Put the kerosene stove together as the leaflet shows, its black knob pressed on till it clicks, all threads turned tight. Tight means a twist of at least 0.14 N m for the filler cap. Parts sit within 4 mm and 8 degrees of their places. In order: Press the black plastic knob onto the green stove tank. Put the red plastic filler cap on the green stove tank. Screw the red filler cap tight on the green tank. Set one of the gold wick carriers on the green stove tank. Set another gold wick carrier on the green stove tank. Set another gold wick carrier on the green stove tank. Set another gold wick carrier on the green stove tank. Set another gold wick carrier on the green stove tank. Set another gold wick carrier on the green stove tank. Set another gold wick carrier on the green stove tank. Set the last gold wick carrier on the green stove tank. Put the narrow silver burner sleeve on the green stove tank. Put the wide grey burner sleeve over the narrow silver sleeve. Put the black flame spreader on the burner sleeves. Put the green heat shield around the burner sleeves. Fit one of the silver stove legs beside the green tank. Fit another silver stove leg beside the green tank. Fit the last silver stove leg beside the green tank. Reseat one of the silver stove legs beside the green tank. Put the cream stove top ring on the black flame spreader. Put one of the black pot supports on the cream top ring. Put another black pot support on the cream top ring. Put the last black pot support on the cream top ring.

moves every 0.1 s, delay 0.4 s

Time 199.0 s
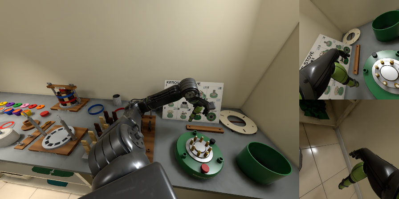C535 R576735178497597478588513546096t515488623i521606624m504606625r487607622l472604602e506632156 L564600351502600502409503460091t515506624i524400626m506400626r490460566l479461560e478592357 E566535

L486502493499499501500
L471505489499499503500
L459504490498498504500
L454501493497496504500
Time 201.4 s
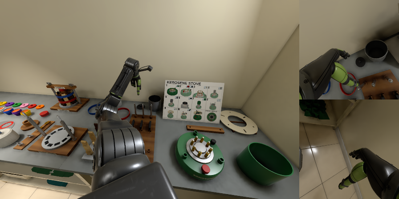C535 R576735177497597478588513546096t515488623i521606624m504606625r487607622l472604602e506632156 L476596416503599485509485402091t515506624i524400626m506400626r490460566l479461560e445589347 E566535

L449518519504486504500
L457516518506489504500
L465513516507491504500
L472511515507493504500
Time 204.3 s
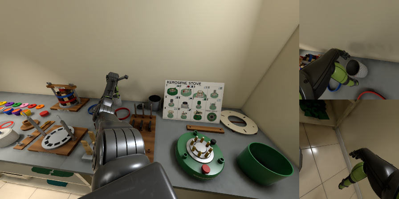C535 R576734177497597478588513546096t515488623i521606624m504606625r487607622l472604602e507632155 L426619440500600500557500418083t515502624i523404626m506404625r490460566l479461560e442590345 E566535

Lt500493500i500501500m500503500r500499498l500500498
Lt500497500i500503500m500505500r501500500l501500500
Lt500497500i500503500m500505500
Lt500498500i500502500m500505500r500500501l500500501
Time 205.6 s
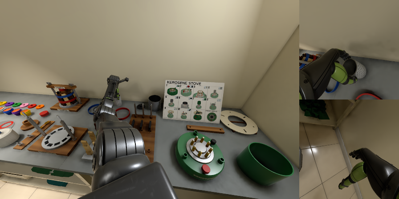C535 R576734177497597478588513546096t515488623i521606624m504606625r487607622l472604602e507632155 L426624441500600500557500418066t515494625i523411626m506414625r490460566l478461559e442591345 E566535

hold
Li500503500
Lt500501500
Li500503500
Li500504500
Lt500501500
Li500505500
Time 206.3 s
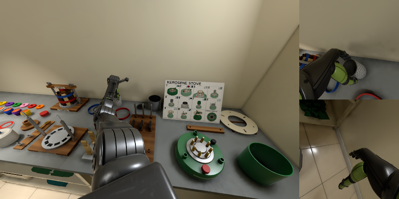C535 R576734177497597478588513546096t515488623i521606624m504606625r487607622l472604602e507632155 L426624441500600500557500418066t515496625i523417626m506414626r490460566l478461559e442591345 E566535

Lt500498500i500501499m500502499
Lt500490500i500504499m500505499r500500498l501500499
Lt501483500i500506499m500508499r500500497l501500497
Lt501483500i499508499m500507499r500500497
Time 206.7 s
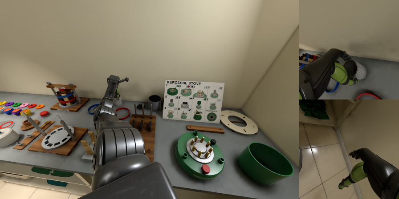C535 R576734177497597478588513546096t515488623i521606624m504606625r487607622l472604602e507632155 L426624441500600500557500418066t515497625i523420626m506414626r490460566l478461559e442591345 E566535

Lt501483499i499512499m500508499r500500497l501500497
Lr500500497
Lr500500497l501499498
Lm500506499r500500497l500500498
L501497499
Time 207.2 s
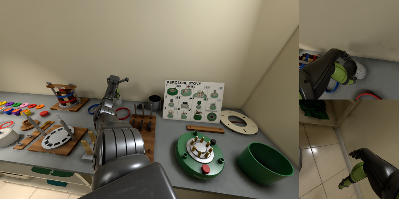C535 R576734177497597478588513546096t515488623i521606624m504606625r487607622l472604602e507632155 L426624441500600500557500418060t515494625i524420625m506418625r490460563l479461557e442591345 E566535

L503488499t501482499r500499497l500500498
L506478498500502500500
L513473495500506500500
L522472490500509500500r499499499l500499499
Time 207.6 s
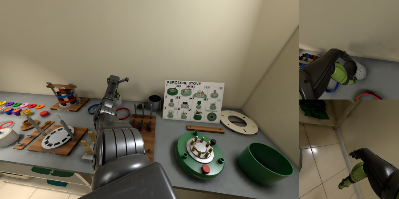C535 R576734177497597478588513546096t515488623i521606624m504606625r487607622l472604602e507632155 L426624441500600500557500418059t515494625i524421626m506420625r490460560l479460554e442591345 E566535

L532466486500514500500
L540460483500517500500
L545456481500519500500t502483499r500498499l500499499
L547453480500521500500
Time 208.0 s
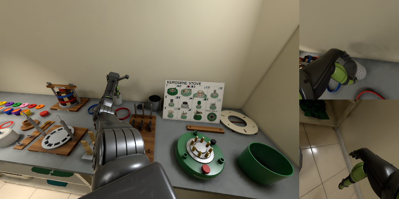C535 R576734177497597478588513546096t515488623i521606624m504606625r487607622l472604602e507632155 L428617440500600500553500415059t515494625i524421626m506419625r491459557l479460552e442590345 E566535

L548453480500522500500
L550454479500522499500
L551458476500522499500e504484509
L551462473500524500500e504483509
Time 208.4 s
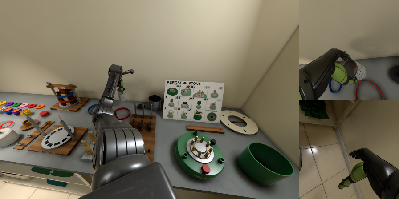C535 R576734177497597477588513546096t515488623i521606624m504606625r487607622l472604602e507632155 L444601433499600501532501405059t515494625i524421626m506419625r490458556l478459551e441591344 E566535

L553466469500526500500e506485509
L554471467500527499500e506487508
L554477464500527499500
L554483462499528499500
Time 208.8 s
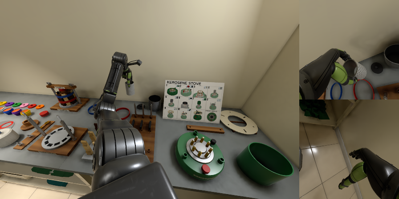C535 R576734177497597477588513546096t515488623i521606624m504606625r487607622l472604602e507632155 L465582423500600501500501400059t515494624i524421626m506419625r490457556l478459551e443586348 E566535

L554488460499528499500
L553492458500528499500
L552496456500529499500
L551499455500529499500
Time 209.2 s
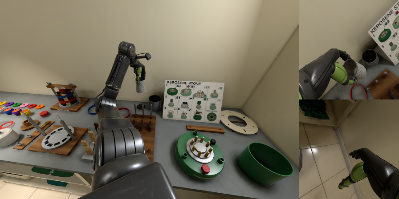C535 R576734177497597478588513546096t515488623i521606624m504606625r487607622l472604602e506632155 L488570409499600502461501408059t515494624i524421626m506419625r490457556l478459551e445580351 E566535

L550502454500529499500e503485504
L549504453500528499500
L548506451499528499500
L546508449499529499500
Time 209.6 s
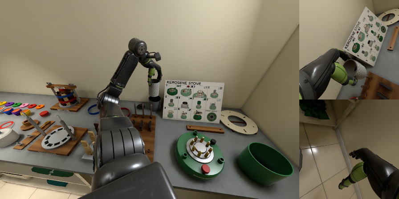C535 R576734177497597477588513546096t515488623i521606624m504606625r487607622l472604602e506632156 L510568391500600502427501432059t515494624i524421626m506419625r490457556l478459551e448576353 E566535

L544511448499528499500
L542514447499527499500
L539516446500527499500
L536517447500526499500
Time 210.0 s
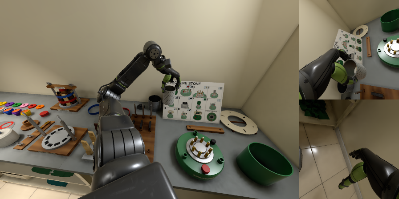C535 R576735177497597477588513546096t515488623i521606624m504606625r487607622l472604602e506632156 L528570373500600502407501463059t515494624i524421626m506419625r490457556l478459551e449569356 E566535

L533517450499523499500e523466504
L529516456499520499500e527470503
L524513464499517499500
L519511471499513499500
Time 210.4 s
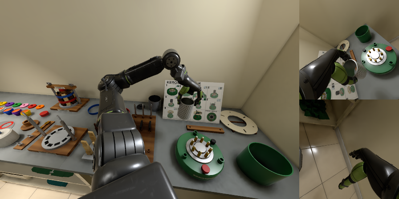C535 R576735177497597477588513546096t515488623i521606624m504606625r487607622l472604602e506632156 L547577347500600501400500510059t515494624i524421626m506419625r490457556l478459551e454556358 E566535

L514512480499509499500
L510514487499506499500
L505515494
L502515498500501499500
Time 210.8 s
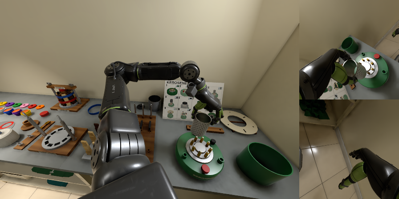C535 R576735177497597477588513546096t515488623i521606624m504606625r487607622l472604602e506632156 L559584328500600501409500540059t515494624i524421626m506419625r490457556l478459551e465542359 E566535

L500510499
L500504499
hold
hold
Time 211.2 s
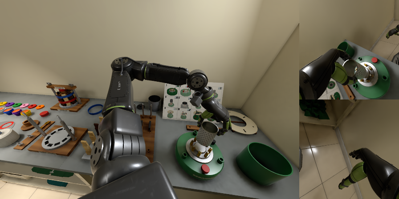C535 R576735177497597478588513546096t515488623i521606624m504606625r487607622l472604602e506632156 L563591322501600500413500549059t515494624i524421626m506419625r490457556l478459551e471538359 E566535

hold
hold
L500499500
L499500500
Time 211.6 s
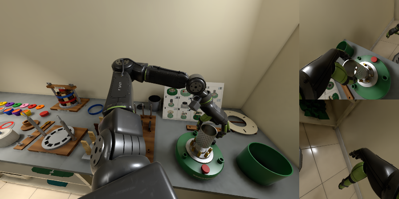C535 R576735177497597478588513546096t515488623i521606624m504606625r487607622l472604602e506632156 L563594322501600500413501550059t515494624i524421626m506419625r490457556l478459551e471539360 E566535

hold
hold
hold
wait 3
L501503497500500501500
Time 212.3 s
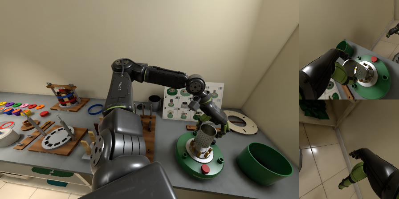C535 R576735177497597477588513546096t515488623i521606624m504606625r487607622l472604602e506632156 L563594322502600500413501550059t515494624i524421626m506419625r490457556l478459551e471540360 E566535

L502507496500500502500
L502510497
L501512498
L500515499
L500517499
L500517499
L501514499
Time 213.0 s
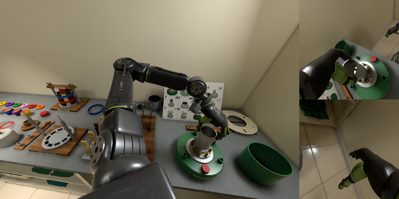C535 R576735177497597477588513546096t515488623i521606624m504606625r487607622l472604602e506632156 L563596321500600500413500550059t515494624i524421626m506419625r490457556l478459551e473539360 E566535

L500508499
L500503500
L500500499
hold
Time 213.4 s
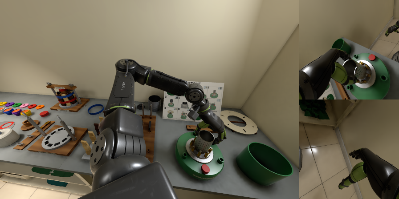C535 R576735177497597477588513546096t515488623i521606624m504606625r487607622l472604602e506632156 L563604321500600500413500550059t515494624i524421626m506419625r490457556l478459551e474540360 E566535

L500499499
hold
Lt501487500i499508499m500505499
Lt500496500i499503500m500502500
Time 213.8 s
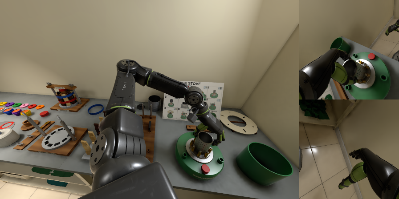C535 R576735177497597478588513546096t515488623i521606624m504606625r487607622l472604602e506632156 L563607321500600500413500550059t515494624i524421626m506419625r490457556l478459551e475541360 E566535

Lt500501500i500499500m500499500
L500498499t500503500i500497500m500497500
L500497499t500504500i500495500m500495500
Lt500512500i500482499m500485500r500502504l500500503
L500496499t500507500i500485500m500487500r500501503l500501503
L500489499t500501500r500502507l501502506
L500481499t500497500i500499500r500500504l500501503
L500480499r500500504l500500503
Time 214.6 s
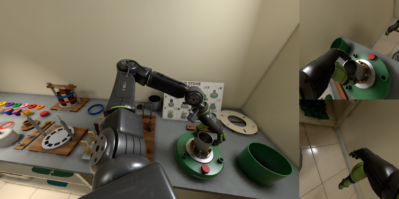C535 R576735177497597478588513546096t515488623i521606624m504606625r487607622l472604602e506632156 L563607321500600500413500550066t515498624i524418626m506416625r490457556l478459551e475540360 E566535

L499484499r500500502l500500502
L500491499r500500502
L500497500
Lr500501501l501500501
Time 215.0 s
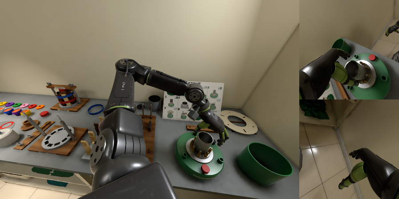C535 R576735177497597477588513546096t515488623i521606624m504606625r487607622l472604602e506632156 L563602321500600500413500550085t515503625i524403626m506404625r490459562l478460556e474540360 E566535

Lr500501501
L500498500499500499500t500495500i500505500m500506500r500501501l501500501
L496491505496499494500t500489500i500511500m500512500
L491485511493499488500t500489500i500511500m500512500
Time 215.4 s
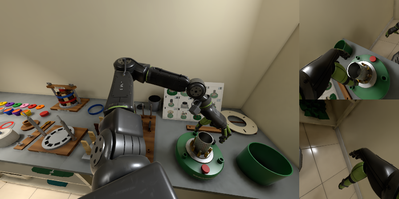C535 R576735177497597478588513546096t515488623i521606624m504606625r487607622l472604602e506632156 L563598321500600500413500550084t515503625i524404626m506404625r490459564l478460558e473539360 E566535

L485484517493499487500t500490500i500511500m500512500
L482487523494498488500t500490500i500511500m500512500
L476490533495496490500t500490500i500512500m500512500
L470493543496495491500t500491500i500512500m500512500
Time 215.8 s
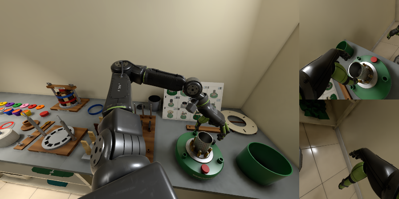C535 R576735177497597478588513546096t515488623i521606624m504606625r487607622l472604602e506632156 L562597322504600497413504549073t515498625i524409626m506410625r490460566l479461559e469541360 E566535

L466496549497495493500t500491500m500505500e468552479
L463498554497495494500t500490500i500506500m500505500e476541479
L462500555498494495500t500498499i500503499e482531481
L462500555499494495500t500494498i499507499m500507499r500500498l500500499e488523485
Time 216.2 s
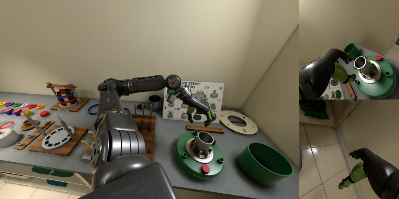C535 R576735177497597478588513546096t515488623i521606624m504606625r487607622l472604602e506632156 L554590334524596488414527543042t515483625i524426626m506427625r490460566l479461559e452562357 E566535

L463500555499494496500t500498500i500502500m500501500r499500500l500501500e494515490
L463499556499494496500t500491499i500503500m500502499r500500499l500500499e498509495
L463499555499494496500t500499501i500498501m500498501r500500501l500500501e501502500
L463500555498494496500i500498500e503496504
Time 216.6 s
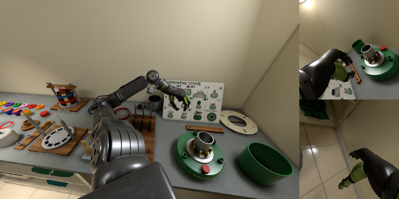C535 R576735177497597478588513546096t515488623i521606624m504606625r487607622l472604602e506632156 L541590355534593486414537535027t515475625i524433625m506433625r490460566l479461559e441582348 E566535

L464500555498494496500e506490508
L465501555499493496500e509486511
L466503554500492496500e511483513
L467506552500491496500e513479515
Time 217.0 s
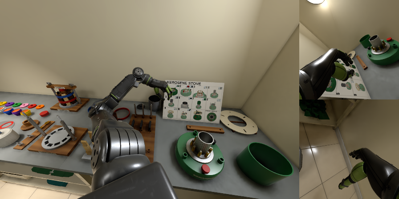C535 R576735177497597478588513546096t515488623i521606624m504606625r487607622l472604602e506632156 L522590383543589488414545525019t515470624i523436626m506435625r490460565l479461559e439587345 E566535

L472510545499490497500e513480513
L478513535500489498500e510486509
L485516524501488499500e503498502
L491519514500488500500
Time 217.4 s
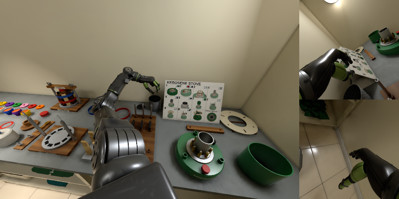C535 R576735177497597478588513546096t515488623i521606624m504606625r487607622l472604602e507632156 L507592407551585491416552515022t515471625i524435625m506434626r490460566l479461560e442583349 E566535

L494525509500487501500
L496526507501488501500
L498524504500491501500
L500519502500494500500
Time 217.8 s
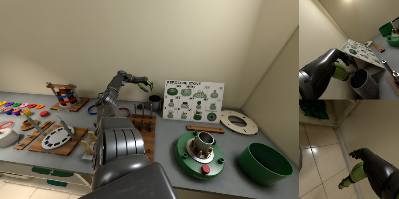C535 R576735177497597477588513546096t515488623i521606624m504606625r487607622l472604602e507632155 L498599421555583499417555500022t515471625i524435625m506434626r490460566l479461560e446578352 E566535

L501511500
L501504499
hold
hold
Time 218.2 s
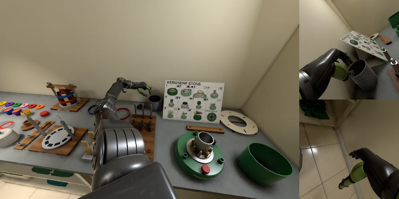C535 R576735177498597478588513546096t515488623i521606624m504606625r487607622l472604602e507632156 L496609424554584507417555488022t515471625i524435625m506434626r490460566l479461560e443586348 E566535

hold
hold
hold
L502499499
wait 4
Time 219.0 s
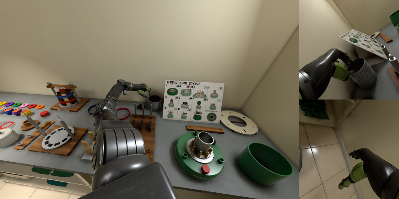C535 R576735177497597478588513546096t515488623i521606624m504606625r487607622l472604602e507632156 L495612424554584508418555487022t515471625i524435625m506434626r490460566l479461560e443588347 E566535

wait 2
L502506499
L502513500500500501500
L501516500
L501516499
L502516499
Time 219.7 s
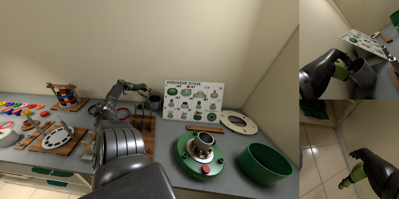C535 R576735177497597478588513546096t515488623i521606624m504606625r487607622l472604602e507632156 L496613424554584509418555487022t515471625i524435625m506434626r490460566l479461560e443588347 E566535

L502515499e503502501
L501509499
hold
hold
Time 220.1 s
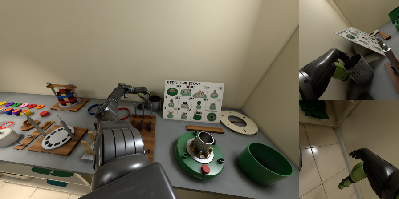C535 R576735177497597478588513546096t515488623i521606624m504606625r487607622l472604602e507632156 L496620424554584508417554487022t515471625i524435625m506434626r490460566l479461560e445590347 E566535

hold
Lt500495500i500504500m500506500
hold
Lt500495500i500504500m500506500
Lt500495500i500505500m500506500
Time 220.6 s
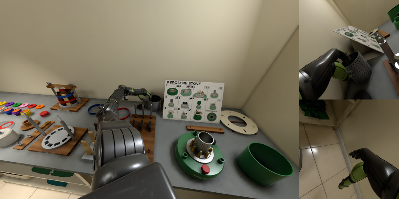C535 R576735177497597478588513546096t515488623i521606624m504606625r487607622l472604602e507632155 L496624425554584508417554487022t515471625i524435625m506434626r490460566l479461560e446591347 E566535

Lt500495500m500506499
Lt500495500i500505500m500501499
Lt500495500i500505500
Lt499500500i500505500
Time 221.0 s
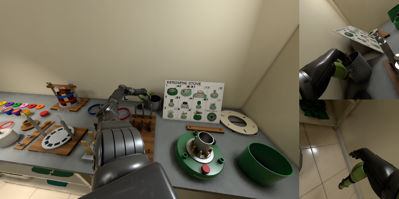C535 R576735177497597478588513546096t515488623i521606624m504606625r487607622l472604602e507632155 L496624425554584508417554487012t515466625i524439625m506440626r490460566l479461560e446591347 E566535

Lt500495498i499503499m500504499
Lt501486494i498506497m499508497r500499498l500500498
Lt503477490i498509495m499511495r500500497l501500497
Li498509496m499511495r500500497
